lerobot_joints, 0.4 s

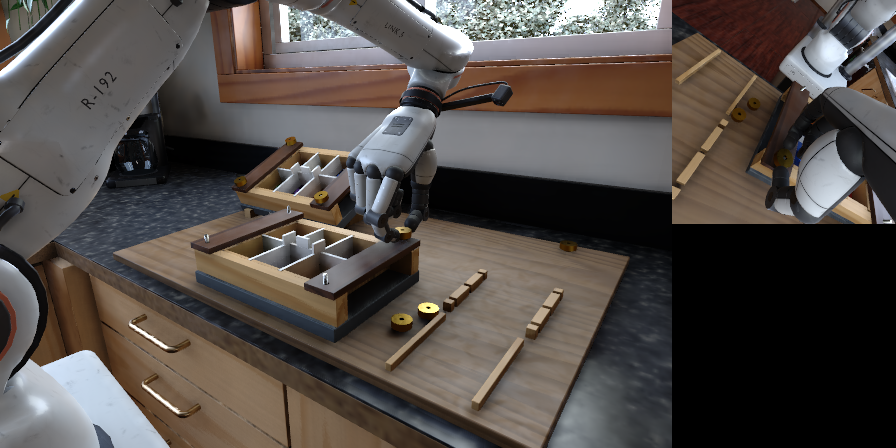R joints -3 39 70 -53 138 126, 587 3 88, 1 1 -100, -100 -8 -1, 14, tips 24 41 154, 25 92 157, 9 62 104, -14 57 92, -30 56 83. Torso joints 520. Base. Camera 76 -392 334, 65 68 -33, 72 -70 -3
{"j1.pos": -2.8, "j2.pos": 39.0, "j3.pos": 69.6, "j4.pos": -53.1, "j5.pos": 137.8, "j6.pos": 125.6, "grip.pos": 11, "thumb_x.pos": 23.7, "thumb_y.pos": 41.0, "thumb_z.pos": 154.4, "index_x.pos": 24.7, "index_y.pos": 91.9, "index_z.pos": 156.6, "middle_x.pos": 9.1, "middle_y.pos": 61.6, "middle_z.pos": 104.3, "ring_x.pos": -13.7, "ring_y.pos": 57.3, "ring_z.pos": 91.7, "little_x.pos": -30.3, "little_y.pos": 55.7, "little_z.pos": 82.7, "t1.pos": 519.8, "forward.pos": 0.0, "left.pos": 0.0, "turn_left.pos": 0.0}

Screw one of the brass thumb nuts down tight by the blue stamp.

{"j1.pos": -11.8, "j2.pos": 29.0, "j3.pos": 85.7, "j4.pos": -62.3, "j5.pos": 114.9, "j6.pos": 104.0, "grip.pos": 10, "thumb_x.pos": 24.7, "thumb_y.pos": 41.0, "thumb_z.pos": 154.4, "index_x.pos": 25.1, "index_y.pos": 92.1, "index_z.pos": 156.7, "middle_x.pos": 9.1, "middle_y.pos": 61.4, "middle_z.pos": 105.4, "ring_x.pos": -13.7, "ring_y.pos": 57.3, "ring_z.pos": 94.1, "little_x.pos": -30.3, "little_y.pos": 55.7, "little_z.pos": 84.7, "t1.pos": 519.9, "forward.pos": -0.1, "left.pos": -0.2, "turn_left.pos": 0.0}
